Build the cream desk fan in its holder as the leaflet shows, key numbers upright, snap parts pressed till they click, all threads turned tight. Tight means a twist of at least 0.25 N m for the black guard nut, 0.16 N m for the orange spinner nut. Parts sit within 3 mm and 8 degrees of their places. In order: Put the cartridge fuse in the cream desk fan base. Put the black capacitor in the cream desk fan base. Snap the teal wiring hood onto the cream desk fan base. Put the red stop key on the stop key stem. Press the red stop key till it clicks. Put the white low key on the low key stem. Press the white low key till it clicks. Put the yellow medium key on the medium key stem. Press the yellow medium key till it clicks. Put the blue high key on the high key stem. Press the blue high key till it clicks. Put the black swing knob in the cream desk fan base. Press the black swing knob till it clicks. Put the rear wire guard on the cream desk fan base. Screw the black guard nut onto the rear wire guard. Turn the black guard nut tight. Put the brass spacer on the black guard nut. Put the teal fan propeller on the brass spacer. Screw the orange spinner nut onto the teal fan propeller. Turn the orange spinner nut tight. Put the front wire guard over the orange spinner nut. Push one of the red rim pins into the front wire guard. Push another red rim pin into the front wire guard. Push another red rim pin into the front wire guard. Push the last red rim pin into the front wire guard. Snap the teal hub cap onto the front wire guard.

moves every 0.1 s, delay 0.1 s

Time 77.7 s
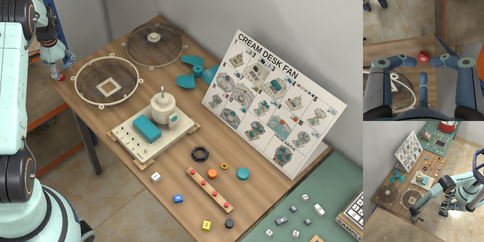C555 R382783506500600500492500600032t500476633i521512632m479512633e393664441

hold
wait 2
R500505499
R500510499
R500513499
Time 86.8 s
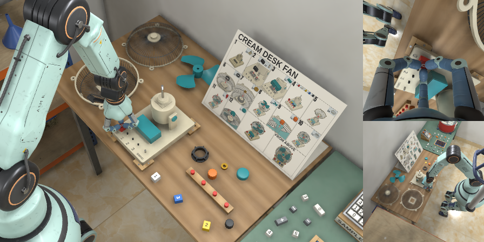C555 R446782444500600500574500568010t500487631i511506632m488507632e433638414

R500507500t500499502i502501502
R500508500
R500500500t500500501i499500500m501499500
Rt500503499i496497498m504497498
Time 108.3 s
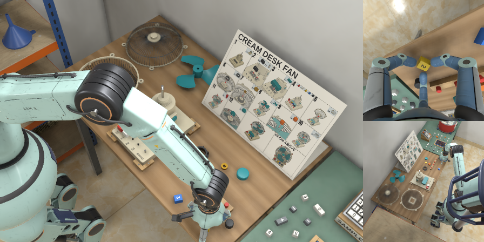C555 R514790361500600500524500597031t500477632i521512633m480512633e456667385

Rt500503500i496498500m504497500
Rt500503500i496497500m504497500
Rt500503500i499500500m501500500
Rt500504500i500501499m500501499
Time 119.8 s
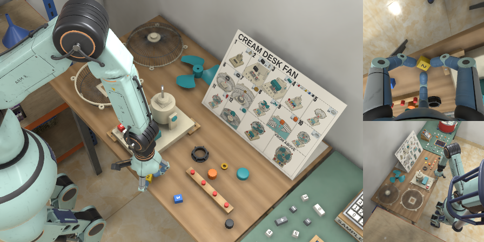C555 R469790400500600500522500598032t500476632i520512632m480512633e445644409

R500500500
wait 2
Rt500505501i496498501m504497500
hold
Rt500505500i496497500m504497500
Rt500504500i495497500m505498500
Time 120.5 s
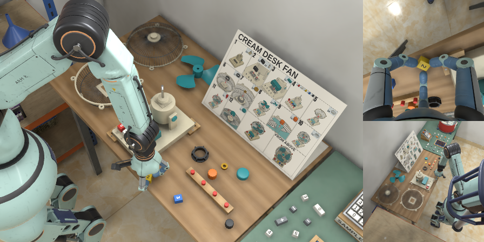C555 R469790400500600500522500597025t500480633i518511633m482510633e445644409

Rt500503500i498499500m502499500
Rt500499500i498499499m502500499
Rt500501498i495498496m505498497
Rt500503497i492496495m507496495
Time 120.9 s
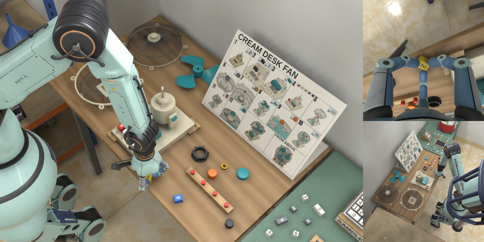C555 R469790400500600500522500597021t500482633i517509634m483509634e445644409

R500494501500501500500i492496495m508496495
R499484503500504500500i492497495m508497495
R495477511500508500500
R490477523500513500500
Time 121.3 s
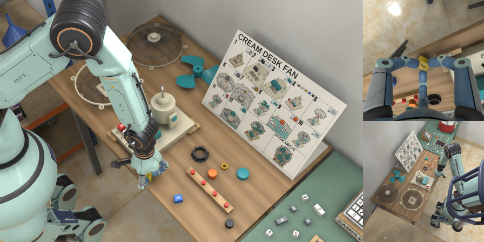C555 R469787401500600500525500597021t500482632i517509633m483508633e443641409

R487481532501517500500
R485486536501518500500
R484490537500518501500
R484493537500518501500
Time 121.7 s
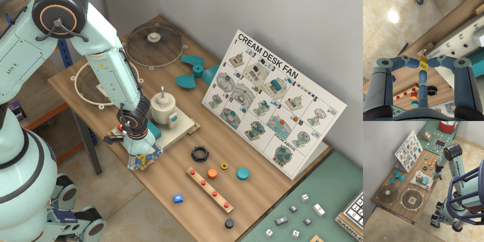C555 R464778413501600500547500588021t500482632i517509633m483508633e434634417

R484495538501518500500
R485498536501518500500
R489502528501514500500
R494507516501508501500
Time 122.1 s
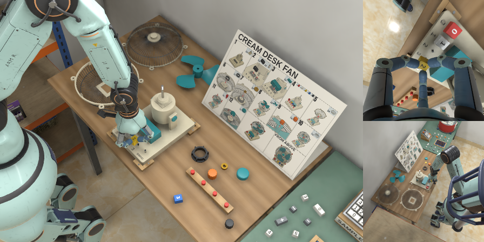C555 R456776431501600500570500571021t500482632i517509633m483508633e428631428

R498508506
R500505502
R500502501
hold
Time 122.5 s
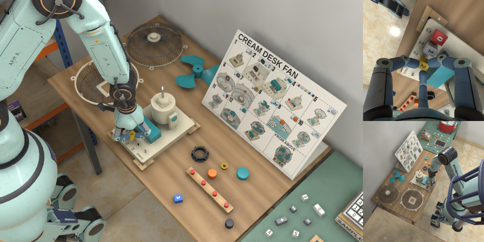C555 R455779433500600500574500568021t500482632i517509633m483508633e430633429

hold
hold
hold
hold
R500501500500501500500
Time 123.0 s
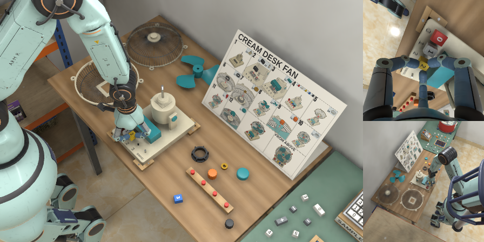C555 R455779433500600500573500568021t500482632i517509633m483508633e430633429

R500502500
R500503500
R500503500
R500503500
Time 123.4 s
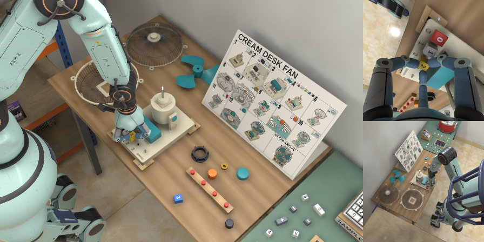C555 R455780433500600500574500567021t500482632i517509633m483508633e430634429

R500503500
R500504500
R500503500
R500502500
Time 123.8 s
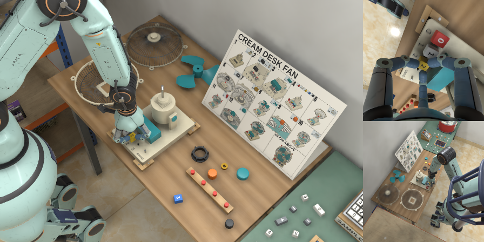C555 R455782433500600500574500567021t500482632i517509633m483508633e432635430

hold
Rt500502499i491498494m509497494
hold
hold
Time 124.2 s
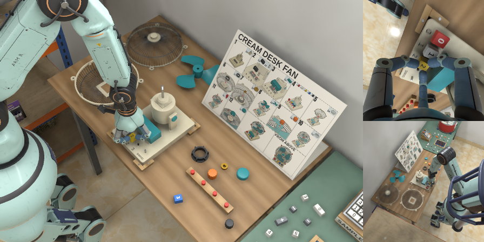C555 R455782433500600500574500567021t500482632i517509633m483508633e432635430

Rt500501500i495499498m505499498
R500499500t500500499i500500501m500500501
R500498500t500498500i502501500m498501500
R500497500t500497500i503501500m497502500
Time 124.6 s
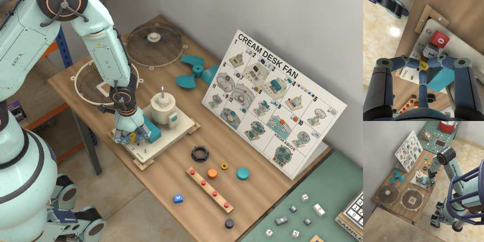C555 R455782433500600500574500567021t500482632i517509634m483508633e432635430

R500495500i503502500
R500494500i501501500m499501500
R500496500
hold
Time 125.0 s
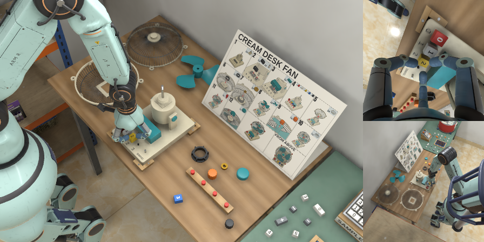C555 R455779433500600500574500567027t500479632i519510633m481510633e430634429

hold
Rt500505500i494498499m506498499
hold
R500501500t500504501i495497500m505498500
Rt500501501i499499500m501499500
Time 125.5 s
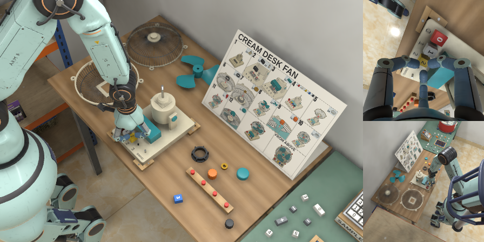C555 R455779433500600500574500567018t500484632i515509633m485509633e430633429

R500502501t500503498i494496496m506496496
R500503501t500502500i498499500m502499500
R500503500t500505497i493496496m507496496
R500503500t500499501i501501501m499501501
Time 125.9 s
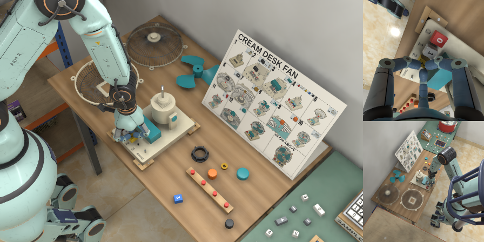C555 R455781434500600500574500567010t500486632i511506631m489506631e431634430

R500503500t500499501i502501501m498501501
R501504500
R501504500
R500504500m499500501
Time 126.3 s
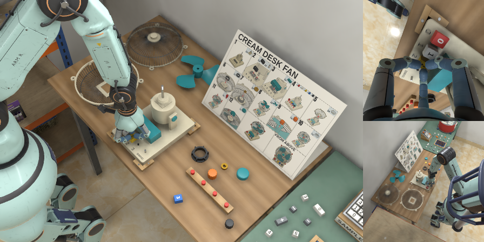C555 R455782434500600500574500567011t500486632i511506632m489507632e432635430

R500505500i501501501
R500506500
R500507500t500499501
R500508500t500502500i497498499m503498499
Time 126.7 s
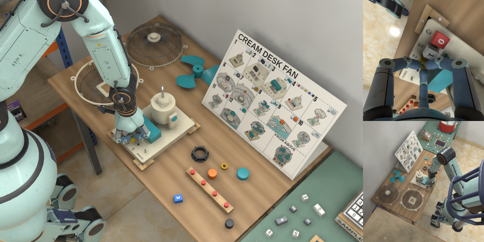C555 R455782434500600501574500567011t500486631i512507631m489507631e432636430

R500500500t500504498i494496496m506496496
Rt500507497i491495494m509494494
Ri492496495m508496495
Rt500504499i494498497m506497497
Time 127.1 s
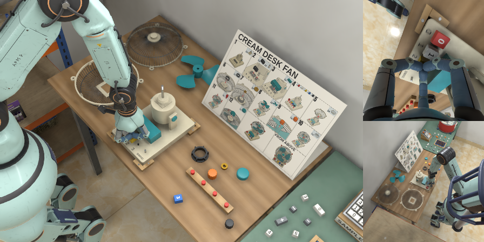C555 R455782433500600500574500567001t500491629i507503628m493503628e432636430

Ri495498498
hold
R502496498500501500500t500484504i514509504m486509504
R505489494500502500500
R511486485500504500500t500487502
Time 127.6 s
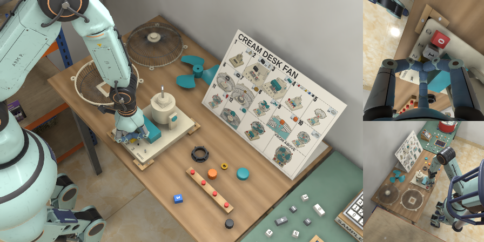C555 R455782433500600500574500567004t500489630i508504629m492504629e432635430

R519489474500507500500t500496500m494503501
R525494465500509500500
R529497461499510500500
R529499460499511500500
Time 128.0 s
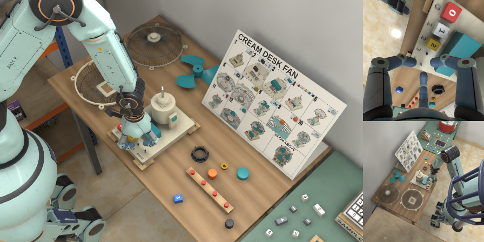C555 R463777423500600501580500559031t500476632i520512632m480512633e432633422

R529499459499511500500
R529500460500511499500
R529501461500511499500
R529502461499511500500
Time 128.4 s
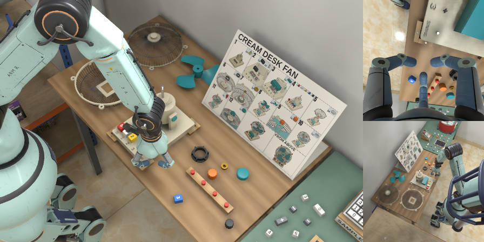C555 R476776405500600501589500545032t500476632i520512632m479512633e437636411

R529503461499511500500
R527506463499510500500
R523509468499509499500
R516511478499507499500
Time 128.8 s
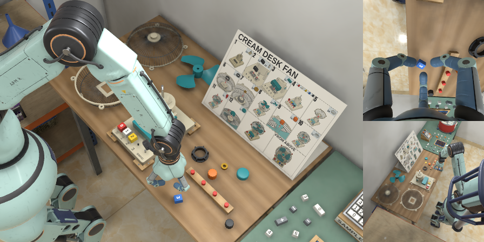C555 R489778388499600500595500530032t500476632i520512632m479512633e444642402

R508510490500504499500
R502508498500502500500
R500505500499501500500
R500503500
